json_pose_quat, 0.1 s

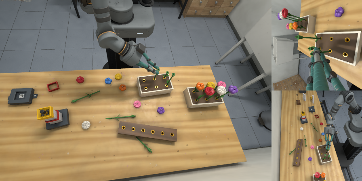R 400 163 143, 20 79 -58, 76 -50 -41, 17. Base. Camera 764 -32 730, -40 12 -91, 10 99 9
{"arm": {"position": [0.400, 0.163, 0.143], "rotation": [0.363, -0.821, -0.343, -0.276], "gripper": 0.017}, "base": [0.000, 0.000, 0.000]}

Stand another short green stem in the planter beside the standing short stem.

{"arm": {"position": [0.400, 0.163, 0.126], "gripper": 0.013}}
